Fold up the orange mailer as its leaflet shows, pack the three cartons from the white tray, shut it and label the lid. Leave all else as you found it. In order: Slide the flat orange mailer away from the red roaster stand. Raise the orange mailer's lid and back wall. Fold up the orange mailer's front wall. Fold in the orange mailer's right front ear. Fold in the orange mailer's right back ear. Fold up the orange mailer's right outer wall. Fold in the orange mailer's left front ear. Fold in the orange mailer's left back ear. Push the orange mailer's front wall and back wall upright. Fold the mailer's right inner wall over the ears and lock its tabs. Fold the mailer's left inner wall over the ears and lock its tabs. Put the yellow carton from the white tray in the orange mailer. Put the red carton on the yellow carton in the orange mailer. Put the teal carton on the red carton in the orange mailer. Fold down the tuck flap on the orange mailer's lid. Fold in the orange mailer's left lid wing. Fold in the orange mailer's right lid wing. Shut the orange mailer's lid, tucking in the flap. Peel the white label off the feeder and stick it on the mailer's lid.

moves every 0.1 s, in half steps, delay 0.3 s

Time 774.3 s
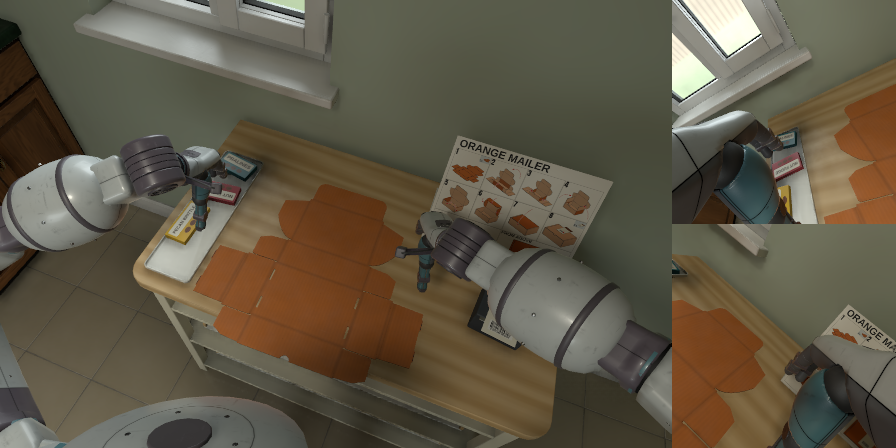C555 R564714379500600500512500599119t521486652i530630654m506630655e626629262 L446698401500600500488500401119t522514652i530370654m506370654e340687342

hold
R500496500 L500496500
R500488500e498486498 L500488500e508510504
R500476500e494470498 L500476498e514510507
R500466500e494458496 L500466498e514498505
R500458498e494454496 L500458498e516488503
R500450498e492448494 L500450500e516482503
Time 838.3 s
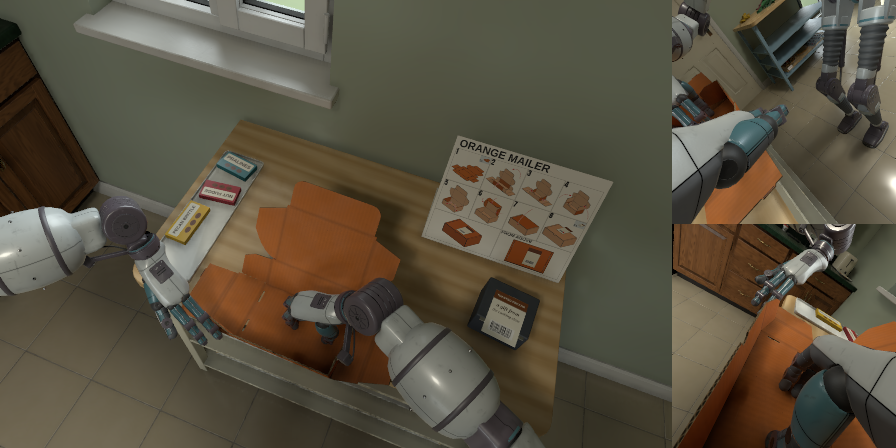C555 R503745347500600500413499550057t521519653i530596655m506596654e599691250 L425747361494600505423492563035t572372592i538323619m507310626e320677316

L540488537
L545486526m496499499
L548490515
L553492505
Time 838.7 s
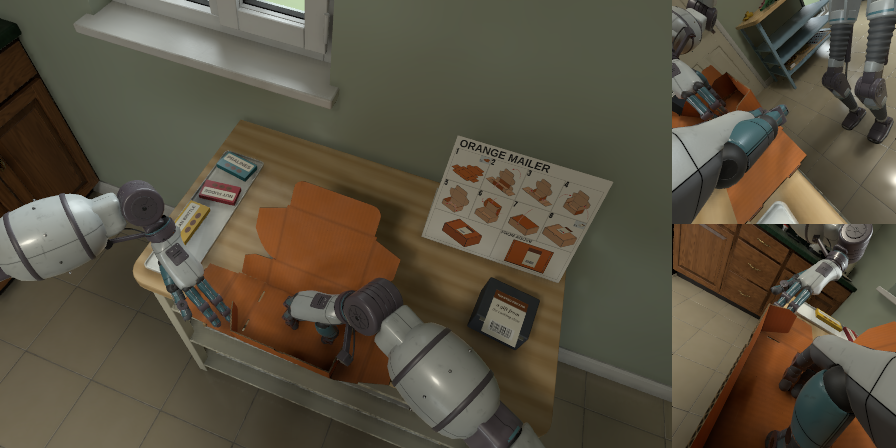C555 R503745347500600500413499550057t521519653i530596655m506596654e599691250 L431746371494600505423492563035t572372592i538323619m508311626e328681322

L552496497
L550500485
L546506475m501500500
L539512467m502500500
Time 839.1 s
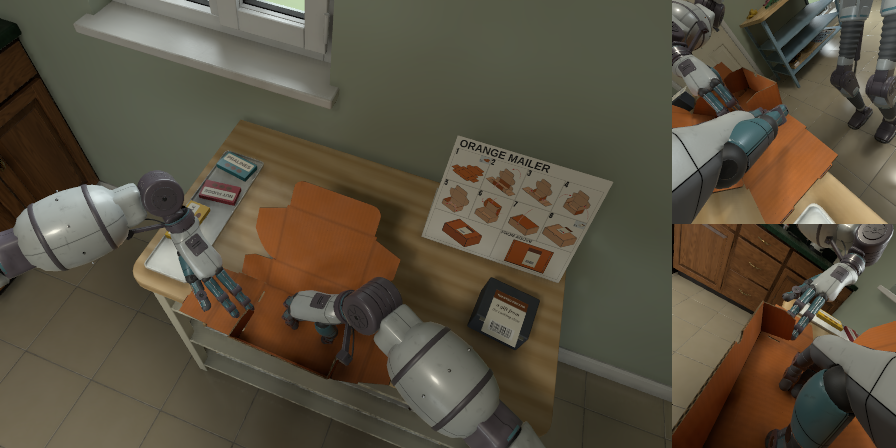C555 R503745347500600500413500549056t521520653i530596654m506596654e599690250 L441744374494600505422492563035t572372592i538323619m505310626e337684328

L530516460
Rt502502500m500499500 L520514467i499499500
hold
hold
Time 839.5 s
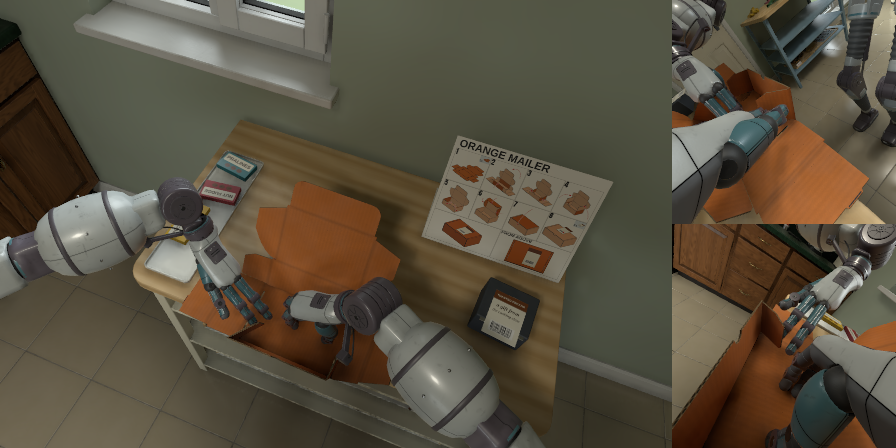C555 R503745347500600500413500549056t521520653i530596654m506597654e599690250 L451744369493600505422491562035t572372592i538323620m505310626e342687330

L501502502i500500499
hold
Li501499499
Li501498497
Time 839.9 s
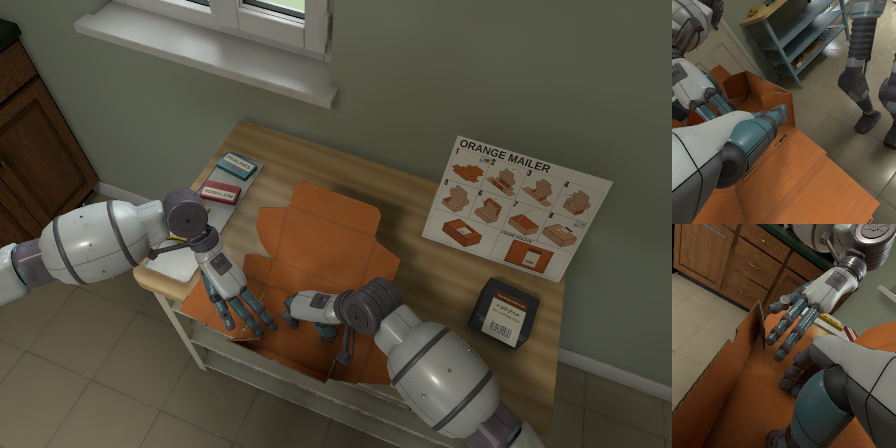C555 R503745347500600500413500549056t521520653i530596654m506596654e599690250 L454746365494600506422491562036t572372592i537322619m506310625e342688329

Rt501502500
Li501498497
Ri500501501 L501504502
Li502497495
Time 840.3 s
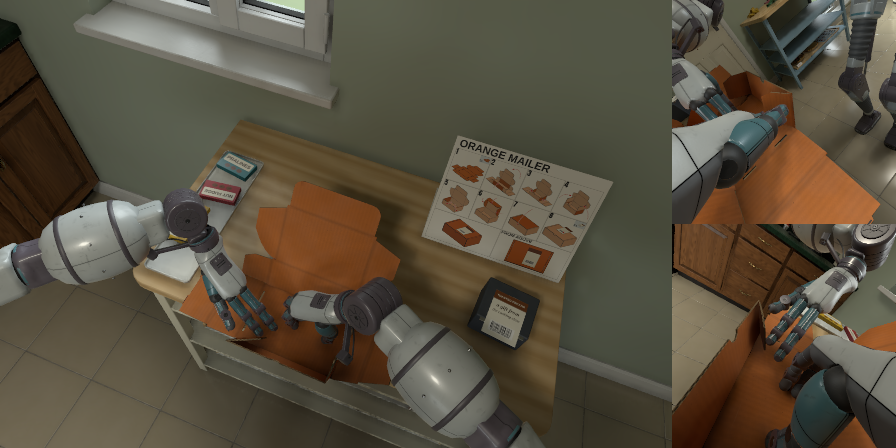C555 R503745347500600500413500549056t521520653i530596654m506596654e599690250 L454746364494600505422492562035t572372592i537323621m506310625e342688329

Li502497495
Li502497494
Li501497493
L497500503i501496492
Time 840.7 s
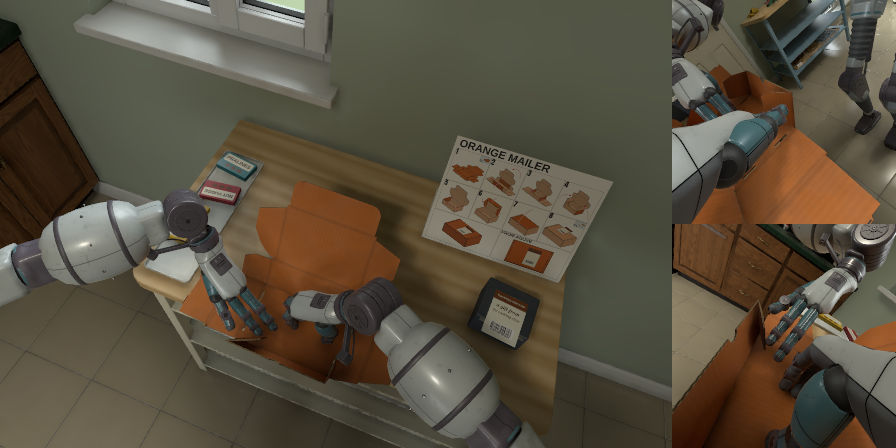C555 R503745347500600500413500549056t521520653i530596655m506596654e599690250 L454746364494600505422492562035t572372592i537324622m506310625e342688329

Rm500501500 L485482518i501496492e492482507
Ri500501500 L472462535i501496492
L461454539i500499497
L452458532i499502504
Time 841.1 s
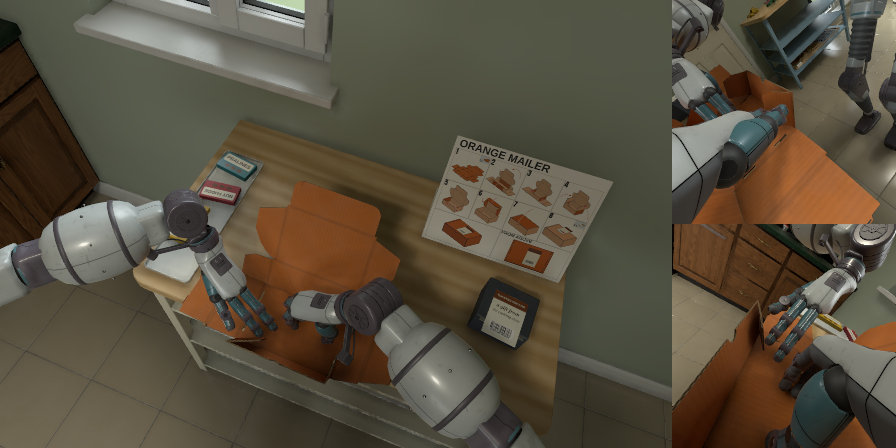C555 R503745347500600500413500549056t521520653i530596655m506596654e599690250 L454746364494600505422492562036t572372592i538322618m506310625e342688329

Ri500501500 L442462527i499503507
L435470525i499503507
Rt501503500 L428488532501496502500
L423506540501490504500
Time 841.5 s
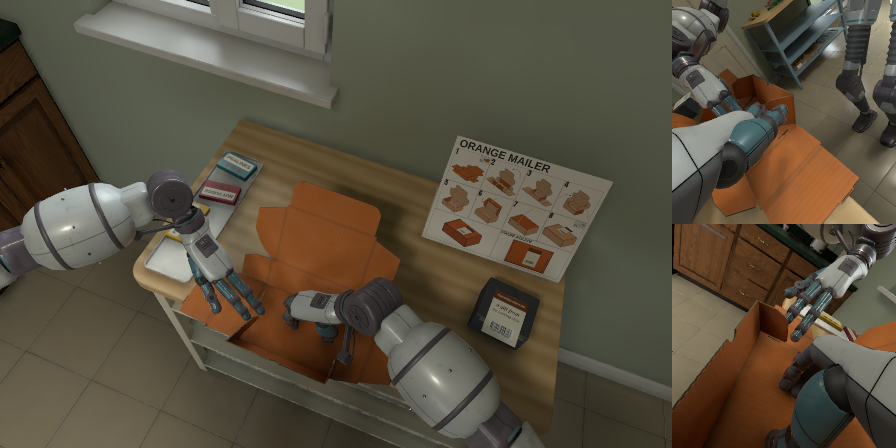C555 R503745347500600500413500549056t521520653i530596655m506597654e599691250 L445737371494600506422492562037t572372592i538320613m506310625e337682329

L433518549502480506500e469478483
Rm500499500 L446520557503470508500
L457522564503466509500
L470526566505468509500
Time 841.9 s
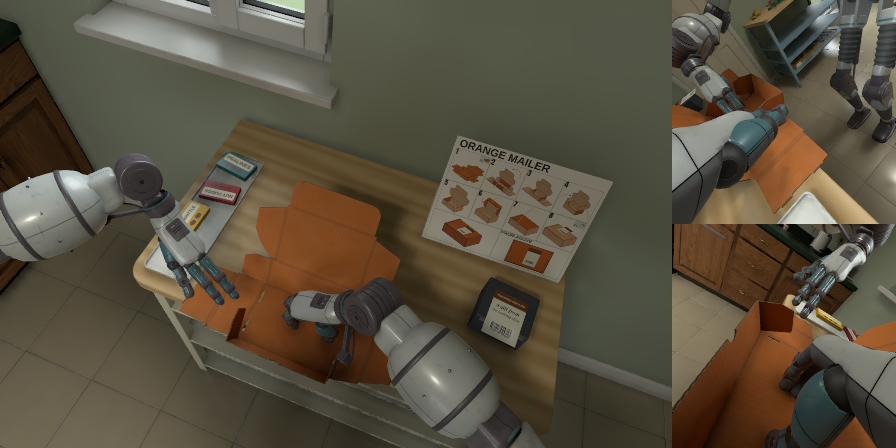C555 R503745347500600500413500549056t521520653i530596655m506597654e599691250 L430733378493600506420491560036t572372592i538323619m506310625e329677325

L506532572505476509500
L540538573505482507500
Rt502503500 L565538553503486501500
L571532526501492496500
